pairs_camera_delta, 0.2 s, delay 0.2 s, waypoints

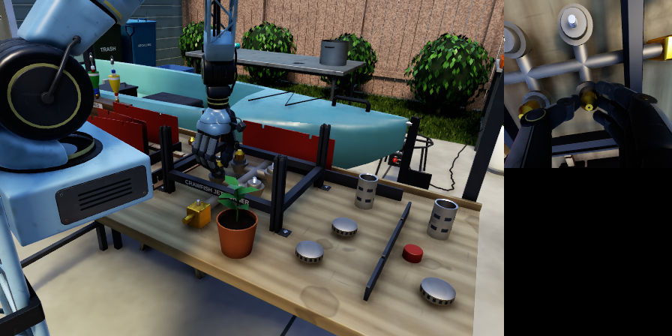R -100 -15 1088, -3 91 42, -70 28 -65, 25, tips 0 -23 175, 30 21 177, 0 25 178, -30 21 177. Base. Camera 544, 3 -91 -42

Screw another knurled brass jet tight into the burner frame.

position x=+3 y=+1 z=-1 rotation rx=-1.1 ry=+40.1 rz=+18.9 grip=-15 thumb thumb_x=+0 thumb_y=+12 thumb_z=-4 index index_x=+0 index_y=-5 index_z=-1 middle middle_x=+0 middle_y=-11 middle_z=-3 ring ring_x=+0 ring_y=-5 ring_z=-1 | base forward=+0 left=+0 turn_left=+0.0
